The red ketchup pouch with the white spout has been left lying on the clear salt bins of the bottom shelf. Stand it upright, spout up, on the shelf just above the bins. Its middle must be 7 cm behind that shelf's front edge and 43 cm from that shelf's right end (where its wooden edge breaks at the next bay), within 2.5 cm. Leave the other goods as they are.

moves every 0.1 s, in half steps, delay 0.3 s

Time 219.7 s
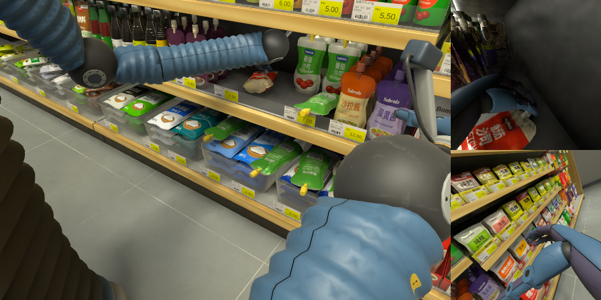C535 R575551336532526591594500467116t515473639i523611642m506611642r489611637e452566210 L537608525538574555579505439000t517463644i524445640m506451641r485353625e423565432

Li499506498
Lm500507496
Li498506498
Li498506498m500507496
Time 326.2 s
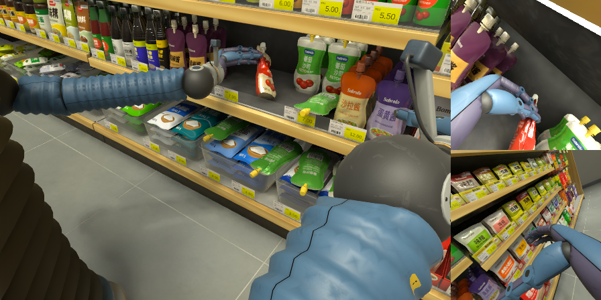C535 R575551336532526591594500467116t515473639i523611642m506611642r489611637e452567210 L522583491594497533533500406000t515476646i521464640m506463640r489458638e363576421

Lt500495499i500499501
Lt500495500
Lt500495500
Lt500495499
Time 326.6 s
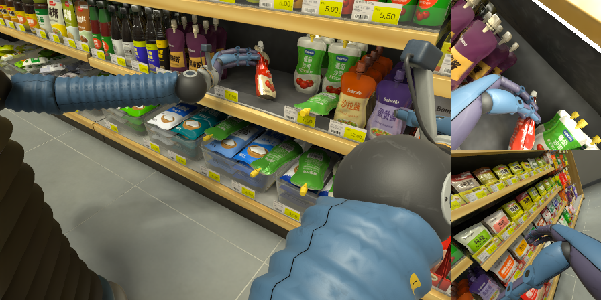C535 R575551336532526591594500467116t515473639i523611642m506611642r489611637e452567210 L521583488596493528528500404003t515476644i523459641m506459642r489458638e360576422

hold
Lt500495499
Lt500495500i500501500
Lt500495500
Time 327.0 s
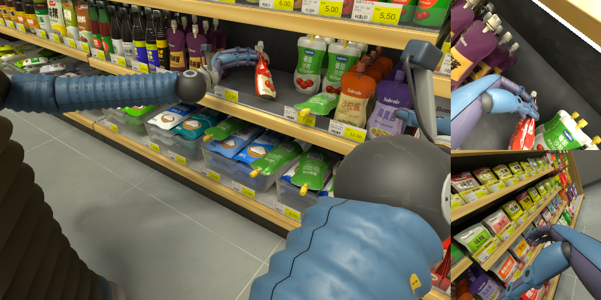C535 R575551336532526591594500467116t515473639i523611642m506611642r489611637e452567210 L521583488596493528528500404000t515470644i523459642m506458642r489458638e360576422

Lt500495499
hold
Lt500495499
Lt500495499
Lt500495499
Lt500495499
Lt500495499
hold
Lt500495499
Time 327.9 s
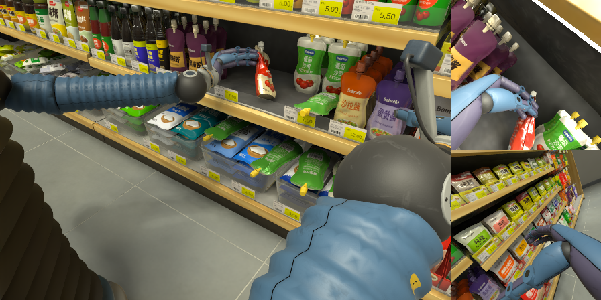C535 R575551336532526591594500467116t515473639i523611642m506611642r489611637e452567210 L521583488596493528528500404000t515465643i524457643m506456643r489458638e360576422

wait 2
Lt500495499
Lt500496500i498505498
Lt501489499i497508496m500504498
Lt501482497i496511494m500506496
Lt502480497i496511494
Lt502481498m500507496
Lt502482498m499509496
hold
Lt503482497
hold
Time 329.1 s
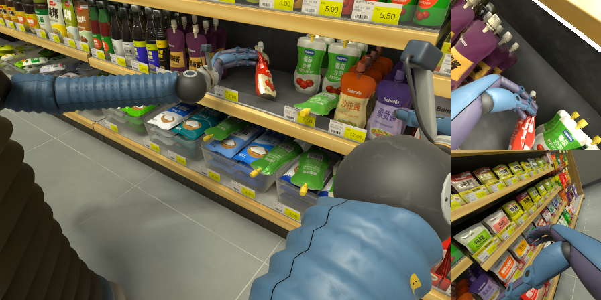C535 R575551336532526591594500467116t515473639i523611642m506611642r489611637e452567210 L521583488596494528528500404000t513462643i522457643m506454644r489458638e360576422

hold
hold
hold
hold
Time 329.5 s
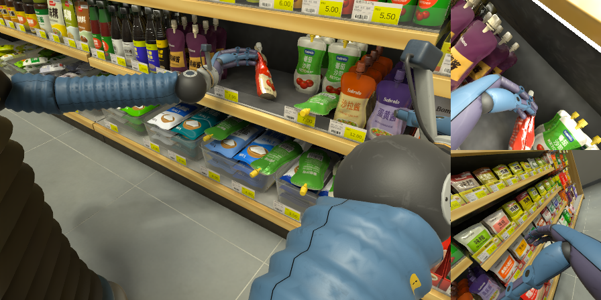C535 R575551336532526591594500467116t515473639i523611642m506611642r489611637e452567210 L521583488596493528528500404000t513461643i522457643m505456644r489458638e360576422

hold
hold
hold
hold
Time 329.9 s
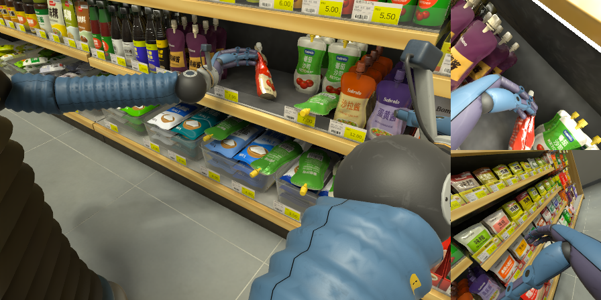C535 R575551336532526591594500467116t515473639i523611642m506611642r489611637e452567210 L521583488596493528528500404000t513461643i522457643m505456644r489458638e360576422

hold
hold
hold
hold
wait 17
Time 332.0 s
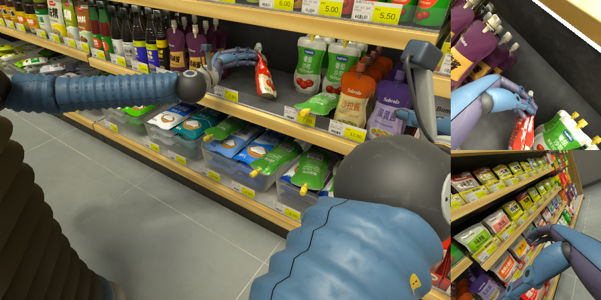C535 R575551336532526591594500467116t515473639i523611642m506611642r489611637e452567210 L521583488596493528528500404000t513461643i523457643m505456644r489458638e360576422

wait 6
Li497512494
hold
hold
Lt502483497
hold
hold
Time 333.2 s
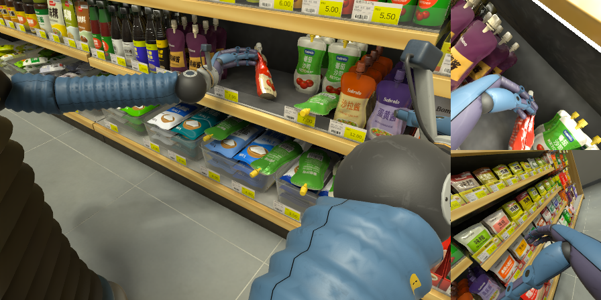C535 R575551336532526591594500467116t515473639i523611642m506611642r489611637e452567210 L521583488596494528528500404000t514459643i524457643m505456644r489458638e360576422

hold
Lt502483497
hold
hold
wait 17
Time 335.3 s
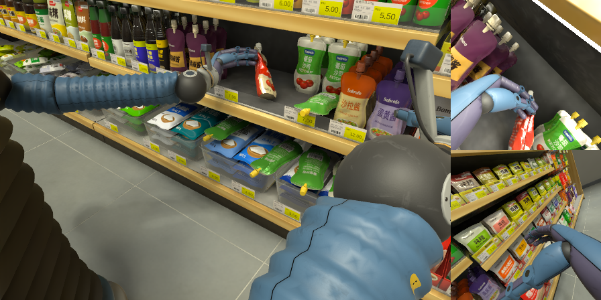C535 R575551336532526591594500467116t515473639i523611642m506611642r489611637e452567210 L521583488596493528528500404000t514459643i524457643m505456644r489458638e360576422

hold
hold
hold
hold
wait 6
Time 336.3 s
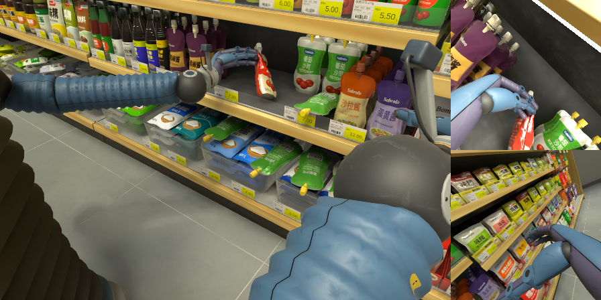C535 R575551336532526591594500467116t515473639i523611642m506611642r489611637e452567210 L521583488596493528528500404000t514459642i524457643m505456644r489458638e360576422

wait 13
L492494498500498500500
L487494499500496500500
L483494499500496500500
L480494500500496500500
L480494500499496502500
L483494499499496502500
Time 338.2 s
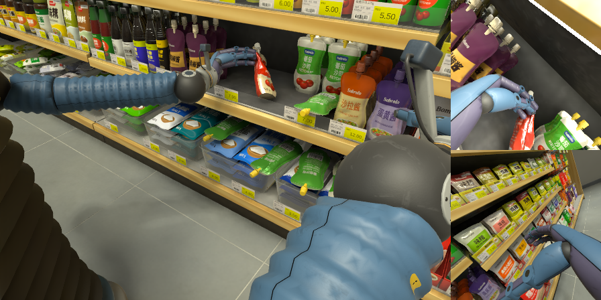C535 R575551336532526591594500467116t515473639i523611642m506611642r489611637e452567210 L519582488595494530530500405000t514458642i524457643m505456644r489458638e359576421

L485490493499500502500t502483497
L490488489501508503500
L498486486501512503500
L504486486498514504500
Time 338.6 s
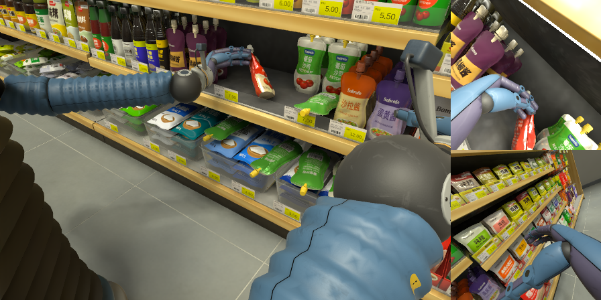C535 R575551336532526591594500467116t515473639i523611642m506611642r489611637e452567210 L515582489595495532532500405000t514458642i524456643m505456644r489458638e356576420

L507486485498516504500
L507486485500516504500
L508488482500516504500
L508488482499514502500
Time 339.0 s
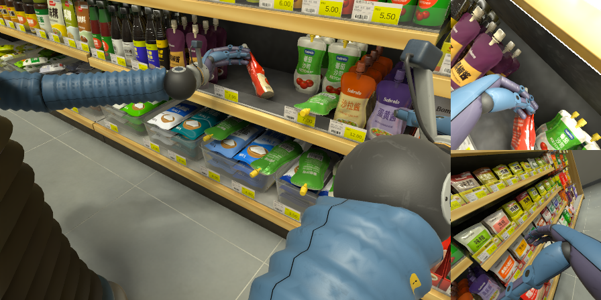C535 R575551336532526591594500467116t515473639i523611642m506611642r489611637e452567210 L515581486597498524524500403000t514457642i524456643m505456644r489458638e352573424

L507488484499512502500
L509490484501512503500
L508490486501512503500
L509490484499512502500
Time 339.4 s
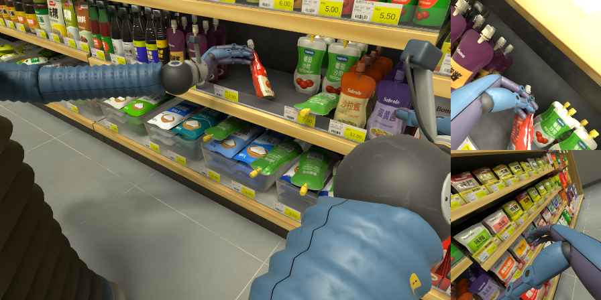C535 R575551336532526591594500467116t515473639i523611642m506611642r489611637e452567210 L518579482599500513513500401000t514455642i524457643m505455645r489458638e350570429

L509490484499512502500
L508492488501510503500
L505494494
hold
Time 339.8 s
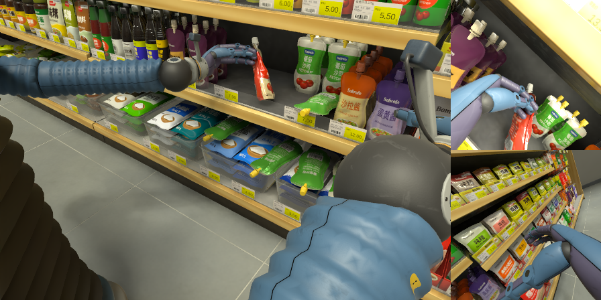C535 R575551336532526591594500467116t515473639i523611642m506611642r489611637e452567210 L520578478600502505505500400000t514454642i523458642m505456644r489458638e349568434

hold
hold
hold
hold
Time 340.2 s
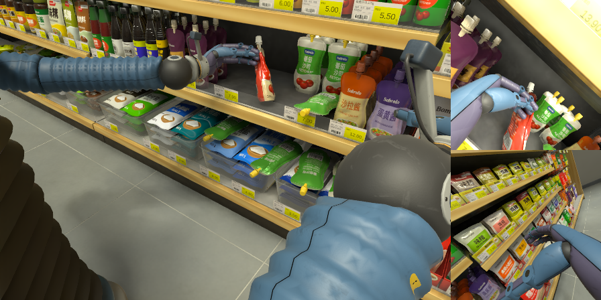C535 R575551336532526591594500467116t515473639i523611642m506611642r489611637e452567210 L521578477600503502501500400000t514454642i523458642m505456644r489458638e349567436

hold
hold
hold
hold
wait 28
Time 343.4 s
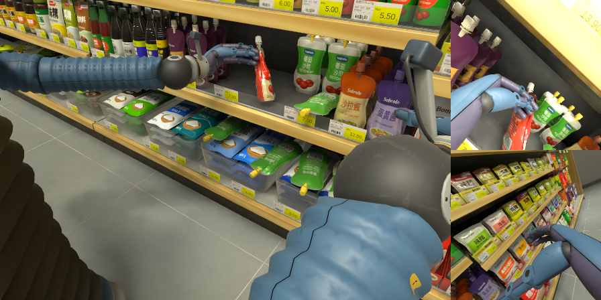C535 R575551336532526591594500467116t515473639i523611642m506611642r489611637e452567210 L521578477600503502502500400000t515453642i524458642m505457643r489458638e349567436

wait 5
L502490501499502502500
L505486502499504502500i496510495
L508484506499504502500
L510486507499504502500
L510484507501506503500
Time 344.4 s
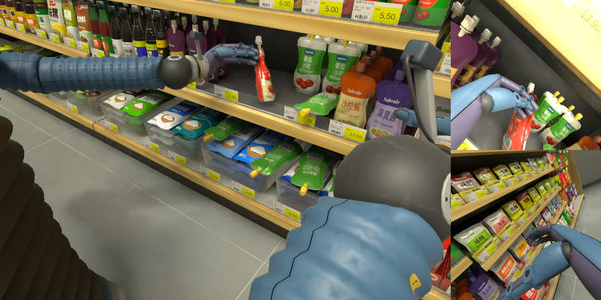C535 R575551336532526591594500467116t515473639i523611642m506611642r489611637e452567210 L521577477600504501501500400000t515453642i524458642m505458643r489458638e349566438

L508484506501506503500
L508484506501506503500
L507486508499506502500
L507486510501506503500
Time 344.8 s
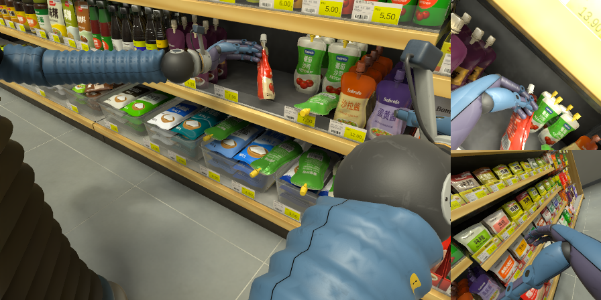C535 R575551336532526591594500467116t515473639i523611642m506611642r489611637e452567210 L523576479600506497497500400000t515453642i524458643m505458643r489458638e350563443

L505486509501506503500
L505486509501506503500
L505488509498506504500
L505488509501506503500
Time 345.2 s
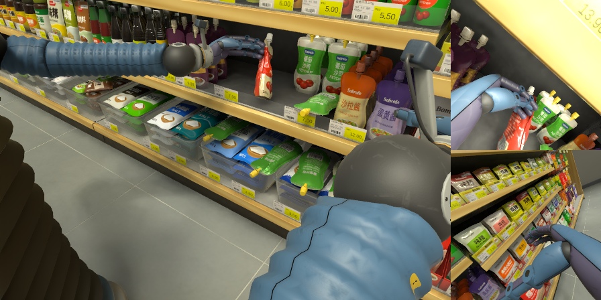C535 R575551336532526591594500467116t515473639i523611642m506611642r489611637e452567210 L525574480599508493493500400000t515453642i524457643m505459643r489458638e351559449

L503490508501504503500
L500492504
L500492500
hold
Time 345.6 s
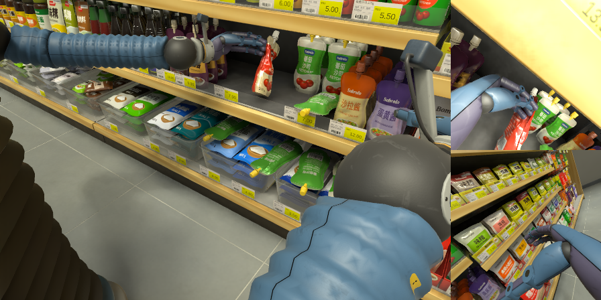C535 R575551336532526591594500467116t515473639i523611642m506611642r489611637e452567210 L526573482599510489489500401000t515452642i524457643m505459643r489458638e351555455

hold
L499498497
L499502497
L498504499
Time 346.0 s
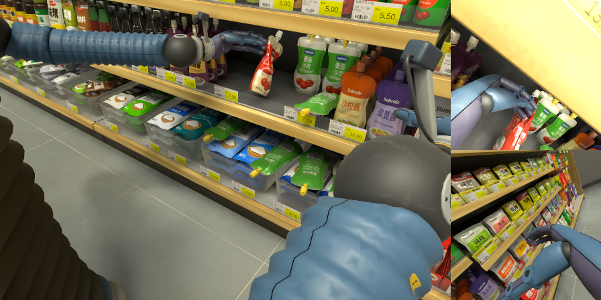C535 R575551336532526591594500467116t515473639i523611642m506611642r489611637e452567210 L527573483599511488488500401000t515452642i524457643m505459643r489458638e351554455

L496504498
L497504497
L499504497
hold
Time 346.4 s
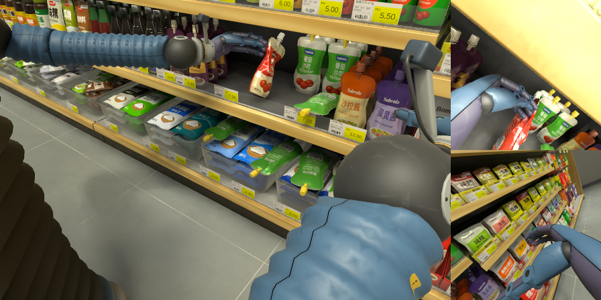C535 R575551336532526591594500467116t515473639i523611642m506611642r489611637e452567210 L527574483599511488488500401000t515452642i524457643m505459643r489458638e352555454

L498498499
hold
Lt500509501i499498499m501496499r500496500
Lt499509500i500498500m501496500
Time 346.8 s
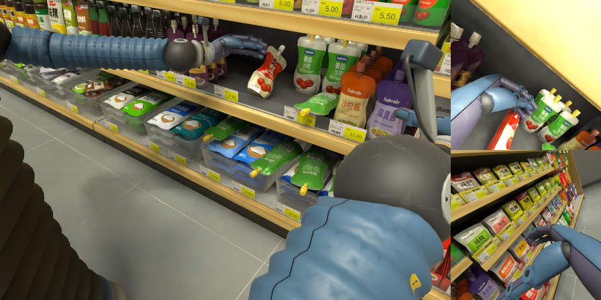C535 R575551336532526591594500467116t515473639i523611642m506611642r489611637e452567210 L526575482599511489488500401000t515452642i524457643m505459642r489458638e352556453

Lt498509500i501498501m500497501
Lt498510500
Lt497510500i501500501
Li501499501
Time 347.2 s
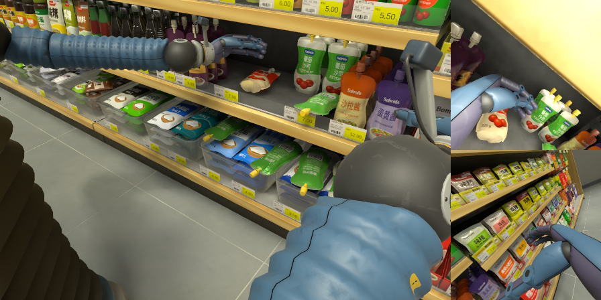C535 R575551336532526591594500467116t515473639i523611642m506611642r489611637e452567210 L526575482599511488488500401000t515452642i524455643m505457642r489455637e352556453

Lt496509499m499497501
Li501499501m499497502
hold
Lt496510499i501499501
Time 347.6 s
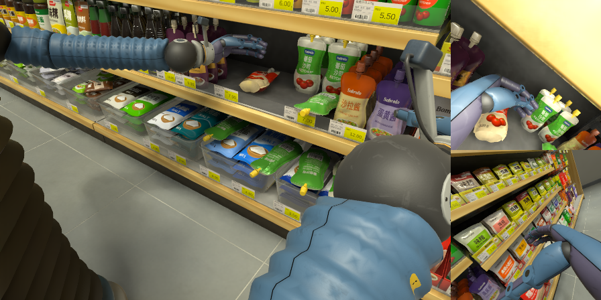C535 R575551336532526591594500467116t515473639i523611642m506611642r489611637e452567210 L526575482599511488488500401000t515453641i525456643m505458642r489454638e352556453

hold
hold
hold
Lm499497502
Lt497510499
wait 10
Li499500500
hold
hold
hold
hold
L498498499500496500500i500501500m499497502
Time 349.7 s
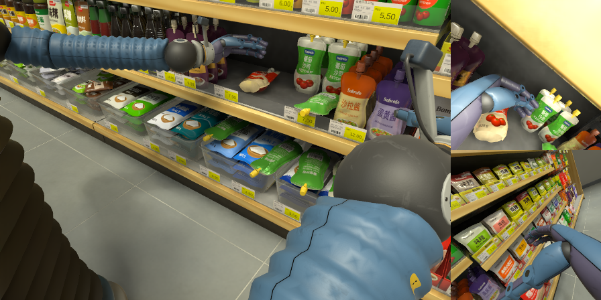C535 R575551336532526591594500467116t515473639i523611642m506611642r489611637e452567210 L526575482599511488488500401000t515452641i526454645m503457643r489454638e352556453

L499502502500492500500t497522501i502491503m499488505r500492503
L500504504501486503500t496550500i504467505m499461507r498466505
L499506506501482503500t496567496i503444501m497444504r500442501
L499508506501480503500t501552494i499454498m499450498
L499510506500480504500t502530494i497474495m501475496
L499506506500480504500t502513497i495487496m502490497r501491498
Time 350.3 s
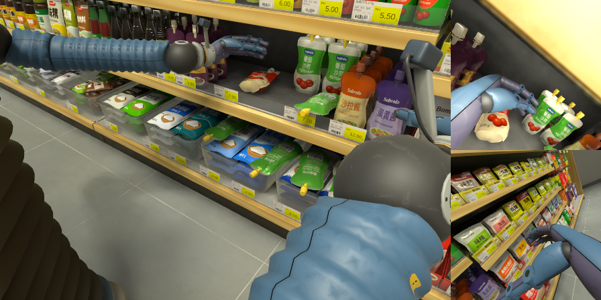C535 R575551336532526591594500467116t515473639i523611642m506611642r489611637e452567210 L526577484599512498498500400062t511496643i530420650m501419650r488419643e353559450

L499506506501480503500t501506499i496493497m500494498r501493498
L499508506501480503500m501495498
L499508506500480504500i499499499m501497498
L501506507500480504500t501500500
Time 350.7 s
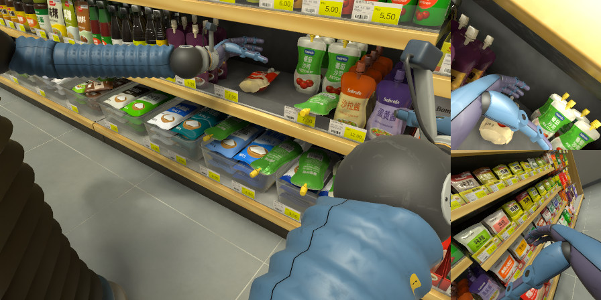C535 R575551336532526591594500467116t515473639i523611642m506611642r489611637e452567210 L526580486598515512512500401116t513526638i525390644m503391645r489392639e357563445

L501508507500480504500m502500499
L501508507500480504500t501500501i499500499
L503508508499480506500
L503508508499482506500
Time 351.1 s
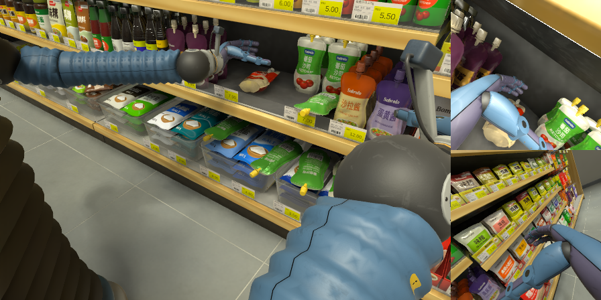C535 R575551336532526591594500467116t515473639i523611642m506611642r489611637e452567210 L526583489595518526526501404116t514527638i524389643m504389643r490389638e362568439

L502508510497482507500m501500499
L504506511497482507500
L504506511497482507500
L506506511496482509500
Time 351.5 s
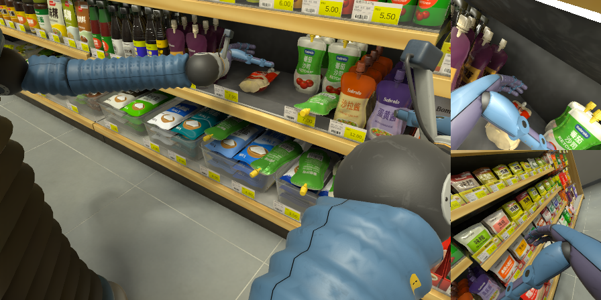C535 R575551336532526591594500467116t515473639i523611642m506611642r489611637e452567210 L527586492589523539539501408116t515527639i523389642m505389643r490389638e368571434

L506506511496482509500
L506506511496484509500
L506506511495484511500
L505504513495484511500
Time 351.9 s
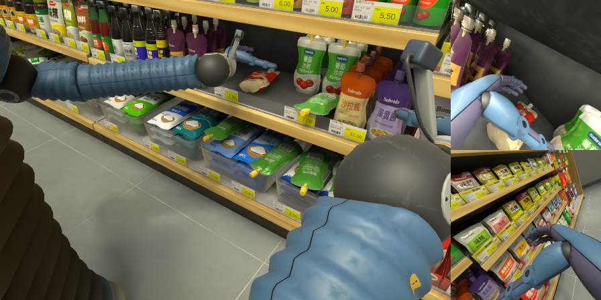C535 R575551336532526591594500467116t515473639i523611642m506611642r489611637e452567210 L527588495583528548550501413116t515527639i523389642m506389642r490389638e376574430

L506506511494486513500
L508506512492486512500
L507506514492486512500
L507504514492486512500
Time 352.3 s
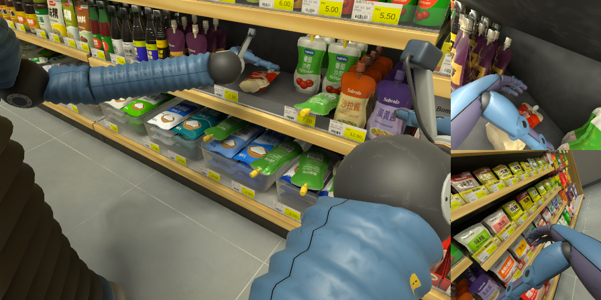C535 R575551336532526591594500467116t515473639i523611642m506611642r489611637e452567210 L528591498575536556559503419116t515527639i523389642m506389642r490389638e384575427

L507506514492486512500
L508504512492486512500
L508504512492488512500
L509504515492488512500e546492501
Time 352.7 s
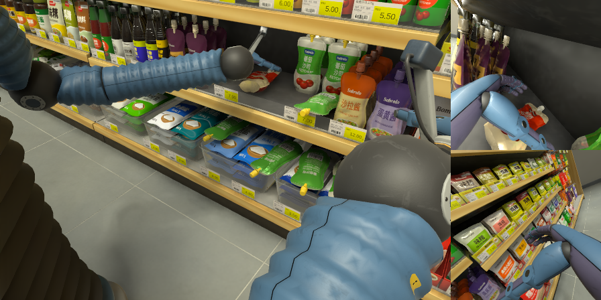C535 R575551336532526591594500467116t515473639i523611642m506611642r489611637e452567210 L529593501565546560567504426116t515527639i523389642m506389642r490389638e393576425

L508504517492486512500e547492502
L507504514492486512500e548492500
L507506514492486512500
L509504515492488512500
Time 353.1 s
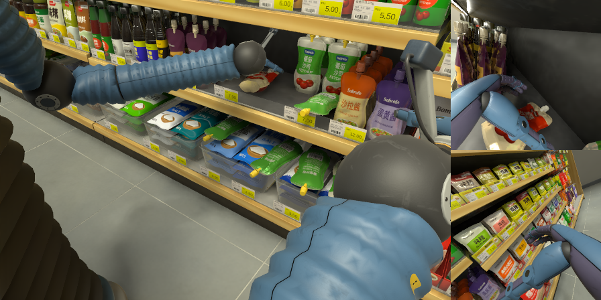C535 R575551336532526591594500467116t515473639i523611642m506611642r489611637e452567210 L531596505555555563573506432116t515527639i523389642m506389642r490389638e402574425

L509504513492488512500
L507504510493490510500
L503502508495492506500
hold
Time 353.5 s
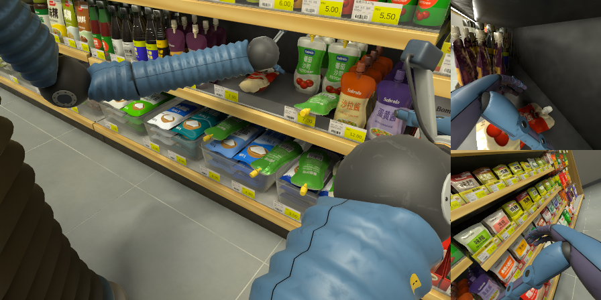C535 R575551336532526591594500467116t515473639i523611642m506611642r489611637e452567210 L532598508543563565579509439116t515527639i523389642m506389642r490389638e411572424

L500496500499498502500
hold
hold
hold
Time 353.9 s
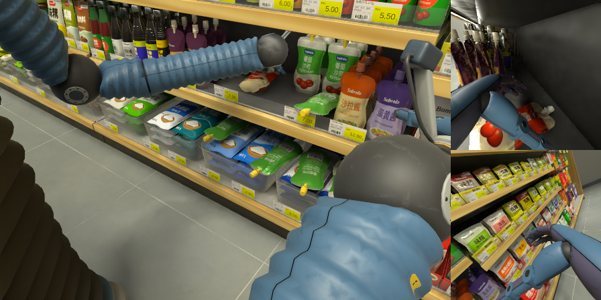C535 R575551336532526591594500467116t515473639i523611642m506611642r489611637e452567210 L532600510538566565581510442116t515527639i523389642m506389642r490389638e415571424

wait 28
L499500502497502501500t500495502i500501500m500501500
L502504505496502505500t500491503i500504500m500504500r500504500
L503508508492504507500i500505500m500505500
L506512507490506508500i500505500m500505500r500504500
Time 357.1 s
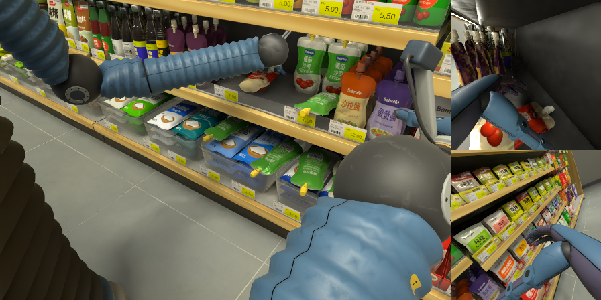C535 R575551336532526591594500467116t515473639i523611642m506611642r489611637e452567210 L532600510537567564581510442116t515526639i523390642m506389642r490389638e415571424

L505514509489506510500t500499500i500505500m500505500r500504500
L507514510489506510500i500504500m500505500r500504500
L505510509490504508500t500496501i500502500m500501500r500504500
L502506505493504506500t500501500i500501500m500501500r500501500
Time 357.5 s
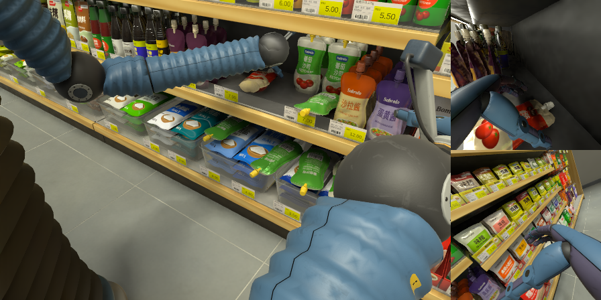C535 R575551336532526591594500467116t515473639i523611642m506611642r489611637e452567210 L533604511535574558578511439107t515518642i523396642m506395642r490394638e417570425

L501500503t500501500i500501500m500501500r500502500
Lt500502499
hold
hold
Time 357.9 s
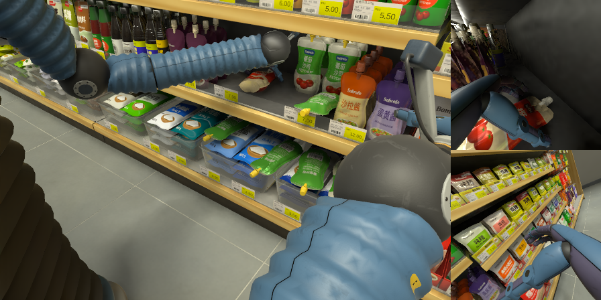C535 R575551336532526591594500467116t515473639i523611642m506611642r489611637e452567210 L534607513533578553576511436105t515518642i523399642m506398642r490397638e419569427

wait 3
Lt500496500i500503500m500503500r500502500
Lt500494500i500505500m500505500r500505500
L499496497t500495502i500505500m500505500
Lt500496502i500505500m500505500r500505500
Lt500494500i500505500m500505500r500505500
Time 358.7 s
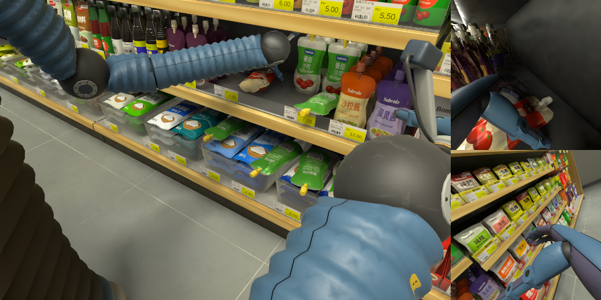C535 R575551336532526591594500467116t515473639i523611642m506611642r489611637e452567210 L534607513533578553576511436100t515516641i523401642m506400642r490400638e419569427

Li500505500m500505500r500505500
Li500505500m500505500r500505500
Li500505500m500505500r500505500
Li500505500m500505500r500505500
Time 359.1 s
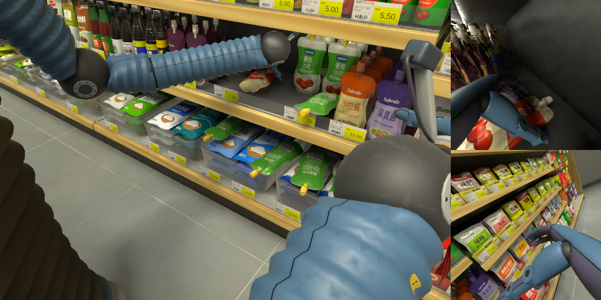C535 R575551336532526591594500467116t515473639i523611642m506611642r489611637e452567210 L534607513533578553576511436086t515508642i523408642m506407642r490407638e419569426

Lt500495499i500505500m500505500r500505500
Lt500496500i500505500m500505500r500505500
Lt500496501i500505500m500505500r500505500
Lt500496501i500505500m500505500r500505500
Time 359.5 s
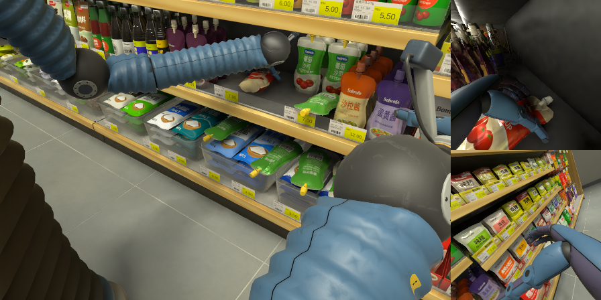C535 R575551336532526591594500467116t515473639i523611642m506611642r489611637e452567210 L534607513533578553576511436080t515508641i523414642m506412642r490413638e419569426

Lt500495501i500505500m500505500r499505500
Li500505500m500505500r499505500
Lt500496501i500505500m500506500r500505500
Lt500495501i500505500m500506499r500505500
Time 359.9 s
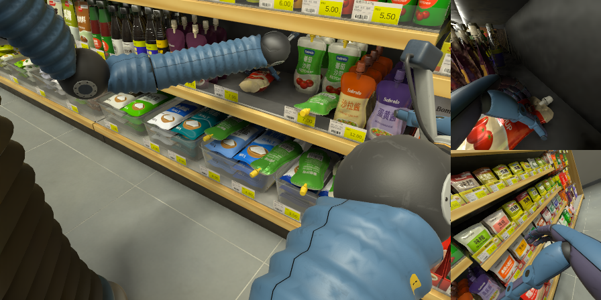C535 R575551336532526591594500467116t515473639i523611642m506611642r489611637e452567210 L534607513533578553576511436071t515505642i523420642m506417643r490419638e419569426

Li500505500m500506499r500505500
Lt500495501i500505500m500506499r500505500
Lt500495501i500505500r500505500
Li500506500m500506500r500505500
